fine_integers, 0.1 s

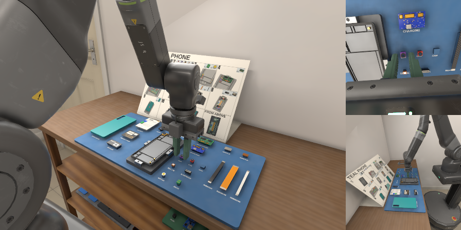R 477 -22 33, 0 0 -100, -9 -100 0, 21. Camera 44 -223 384, 80 43 -43, 48 -88 1
47700,-2238,3329,31357,-1485,1,2100

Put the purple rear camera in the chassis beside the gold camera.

47664,-2298,2868,31360,-1448,-3,2100
